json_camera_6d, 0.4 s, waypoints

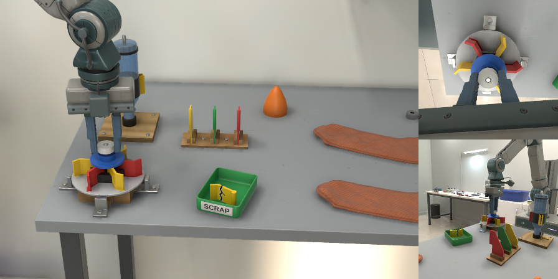R -184 9 1171, 0 87 49, 100 -4 6, 30. Camera 678, 0 -87 -49
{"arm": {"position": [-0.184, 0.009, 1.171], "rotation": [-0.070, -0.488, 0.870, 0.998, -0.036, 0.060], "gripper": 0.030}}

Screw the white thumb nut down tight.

{"arm": {"position": [-0.184, 0.010, 1.172], "rotation": [0.521, -0.412, 0.747, 0.853, 0.263, -0.450], "gripper": 0.000}}
